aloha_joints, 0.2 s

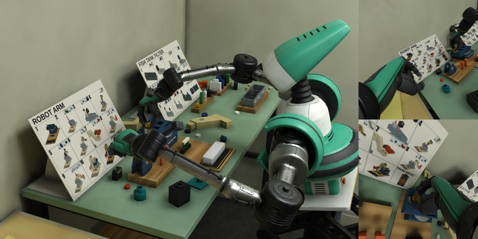R joints 117 15 -93 78 66 -85 78, 644 -1 132, -1 0 -100, 97 -25 -1, 19, tips 15 31 124, 24 64 125, 6 66 125, -11 43 56, -22 42 51. L joints 111 103 -79 103 134 -56 -24, 491 410 235, 26 -46 -85, -86 30 -42, 9, tips 15 -30 124, 15 -64 125, 6 -43 74, -9 -40 66, -21 -39 60. Torso joints 146. Base. Camera -121 1502 910, 36 -84 -41, -92 -40 2
[1.943, 1.795, -1.371, 1.790, 2.332, -0.981, -0.413, 0.09, 0.015, -0.030, 0.124, 0.015, -0.064, 0.125, 0.006, -0.043, 0.074, -0.009, -0.040, 0.066, -0.021, -0.039, 0.060, 2.037, 0.265, -1.624, 1.366, 1.143, -1.477, 1.367, 0.19, 0.015, 0.031, 0.124, 0.024, 0.064, 0.125, 0.006, 0.066, 0.125, -0.011, 0.043, 0.056, -0.022, 0.042, 0.051, 0.146, 0.000, 0.000, 0.000]

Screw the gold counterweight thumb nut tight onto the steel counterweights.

[1.942, 1.795, -1.371, 1.792, 2.332, -0.980, -0.412, 0.10, 0.015, -0.029, 0.124, 0.015, -0.064, 0.125, 0.006, -0.043, 0.074, -0.010, -0.040, 0.066, -0.021, -0.039, 0.060, 2.049, 0.085, -1.659, 1.150, 1.162, -1.710, 1.702, 0.04, 0.017, 0.052, 0.116, 0.022, 0.055, 0.122, 0.006, 0.056, 0.121, -0.010, 0.043, 0.056, -0.021, 0.041, 0.051, 0.146, 0.000, 0.000, 0.000]
